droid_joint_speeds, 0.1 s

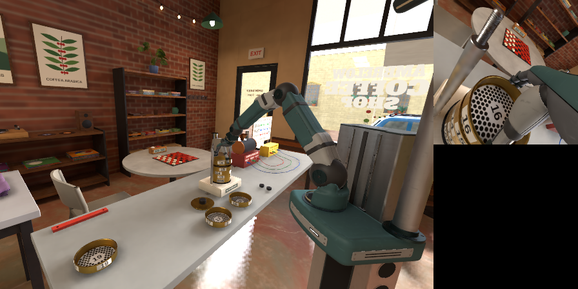R joints 64 33 95 16 0, 348 -563 190, 0 0 -100, 43 -90 0, 96, tips 16 -24 117, 22 112 121, 4 110 124. Torso joints 594. Base. Camera 527 577 550, -12 -97 -22, -99 12 4

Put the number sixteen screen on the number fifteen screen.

[0.00, 0.05, 0.03, -0.07, 0.00, 0.00, 0.000, 0.000, 0.000, 0.000, 0.000, 0.000, 0.000, 0.000, 0.000, 0.000, 0.000, 0.000, 0.00]
